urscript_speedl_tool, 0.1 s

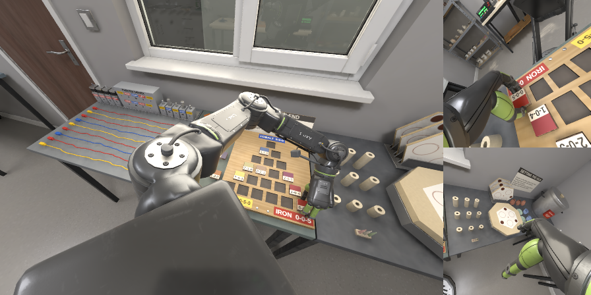R 444 118 -12, 0 100 0, 89 0 46, 96, tips 15 -12 123, 21 106 124, 4 106 125, -13 107 122, -28 104 102. L 302 563 211, 0 100 -2, 29 2 96, 37, tips 15 -20 124, 24 -72 126, 6 -73 125, -10 -43 56, -22 -42 51. Base. Head 63 49. Camera 596, 0 75 66, 100 0 0

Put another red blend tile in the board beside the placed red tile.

speedl(in_tool([0.000, 0.000, 0.000, 0.00, 0.00, 0.00]), a=5) # right
rq_move(0) # right
set_thumb([0.000, 0.000, 0.000]) # right
set_index([0.000, 0.000, 0.000]) # right
set_middle([0.000, 0.000, 0.000]) # right
set_ring([0.000, 0.000, 0.000]) # right
set_little([0.000, 0.000, 0.000]) # right
speedl(in_tool([0.000, 0.000, 0.000, 0.00, 0.00, 0.00]), a=5) # left
rq_move(149) # left
set_thumb([0.000, 0.013, 0.001]) # left
set_index([0.001, -0.030, 0.000]) # left
set_middle([0.000, -0.031, 0.001]) # left
set_ring([0.000, 0.000, 0.000]) # left
set_little([0.000, 0.000, 0.000]) # left
set_base([0.000, 0.000, 0.00])
set_head([0.00, 0.00])
